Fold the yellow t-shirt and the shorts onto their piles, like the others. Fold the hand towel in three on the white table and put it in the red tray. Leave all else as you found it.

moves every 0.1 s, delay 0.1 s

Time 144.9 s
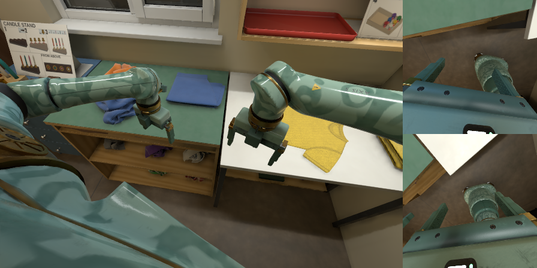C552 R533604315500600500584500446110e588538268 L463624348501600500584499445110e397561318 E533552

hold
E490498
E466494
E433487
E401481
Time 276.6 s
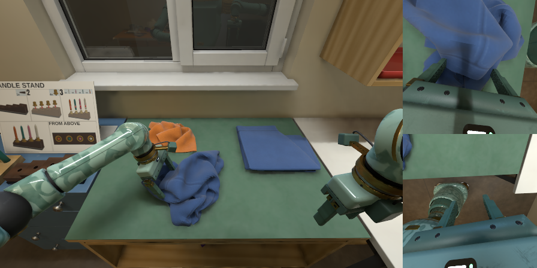C541 R568592289500600500598500519058e633545257 L472632338534594493481500402103e406582286 E500541

L499499499500500500490
L500499499500500500490
L500500500500500500496
L500500500
hold
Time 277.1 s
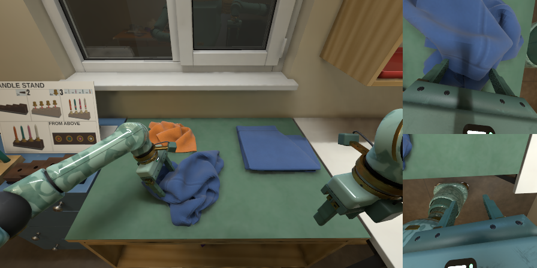C541 R568592289500600500598500519058e633545257 L472632338534594493481500402090e406582286 E500541

hold
L500500499500500500490
L500500499500500500490
L500500499500500500495
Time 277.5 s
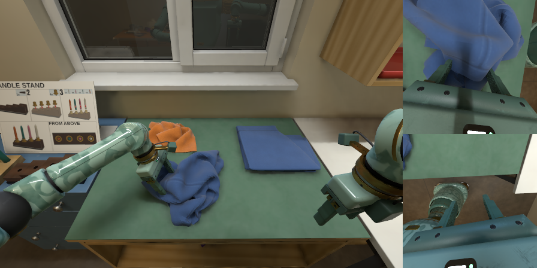C541 R568592289500600500598500519058e633545257 L472632338534594494481500402080e406582286 E500541

L500499500
hold
hold
hold
hold
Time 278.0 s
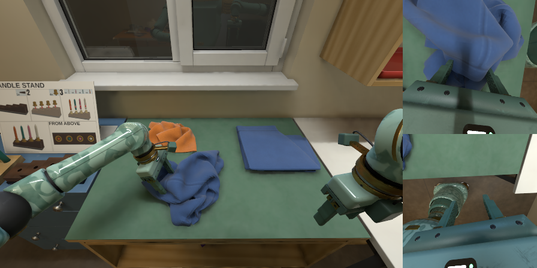C541 R568592289500600500598500519058e633545257 L472632338534594494481500402075e406582286 E500541

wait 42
L500500499500500500490
L500500499500500500490
L500500500500500500490
hold
hold
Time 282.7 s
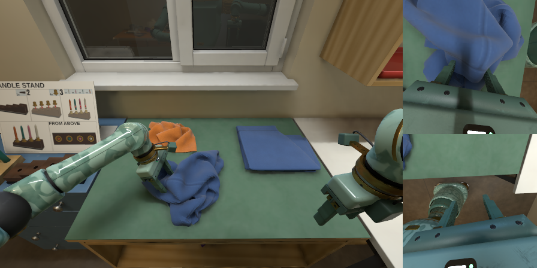C541 R568592289500600500598500519058e633545257 L472632338534594494481500402065e406582286 E500541

L500499499500500500497
hold
hold
L500500500500500500490
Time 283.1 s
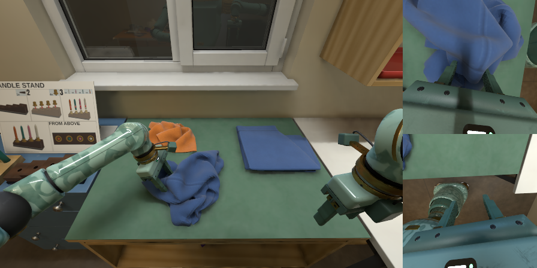C541 R568592289500600500598500519058e633545257 L472632338534594494481500402058e406582286 E500541

L500500500500500500490
L500500499500500500496
hold
hold
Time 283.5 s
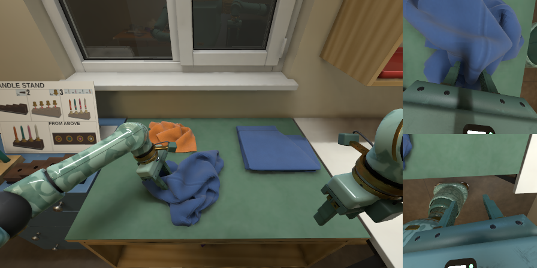C541 R568592289500600500598500519058e633545257 L472632338534594494481500402044e406582286 E500541

L500499500500500500490
L500499500500500500490
L500500500500500500495
hold
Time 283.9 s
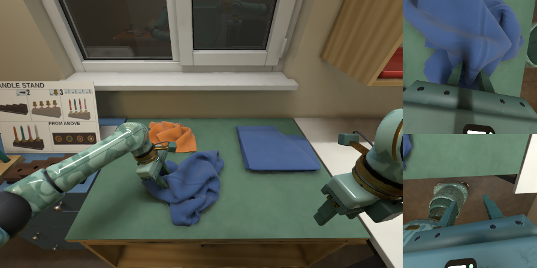C541 R568592289500600500598500519058e633545257 L472632338534594494481500402034e406582286 E500541

L500500499500500500497
hold
hold
L499500500500500500490
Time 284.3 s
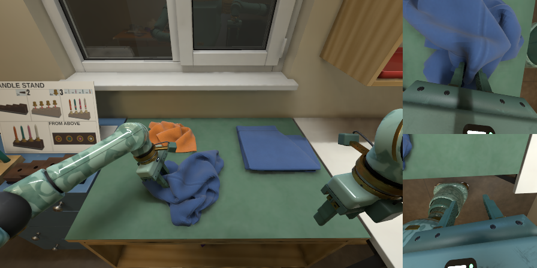C541 R568592289500600500598500519058e633545257 L472632338534594494481500402026e406582286 E500541

L499499500500500500490
L500499500500500500497
hold
L500500499500500500497
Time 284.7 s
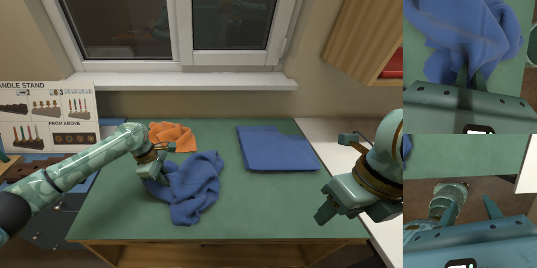C541 R568592289500600500598500519058e633545257 L472632338534594494481500402014e406582286 E500541

hold
hold
L500500500500500500495
L500500500500500500495
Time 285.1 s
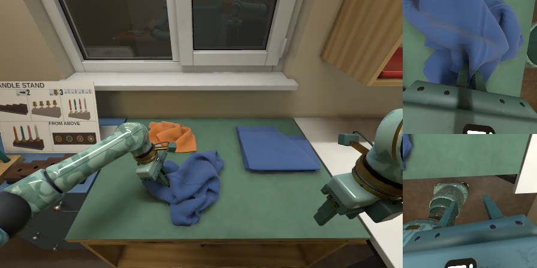C541 R568592289500600500598500519058e633545257 L472632338534594494481500402006e406582285 E500541

hold
hold
hold
L500499500500500500490
hold
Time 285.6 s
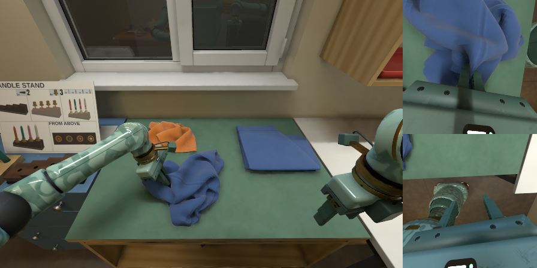C541 R568592289500600500598500519058e633545257 L472632338534594493481500402005e406582286 E500541

hold
L500500499
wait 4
L500499500
L501495500
L502489500
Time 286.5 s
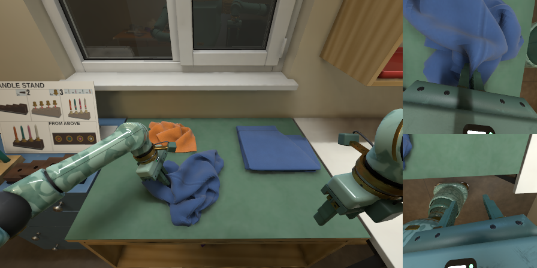C541 R568592289500600500598500519058e633545257 L472632338534594493481500402005e406582286 E500541

L503481499
L504475499
L505469500
L506465500
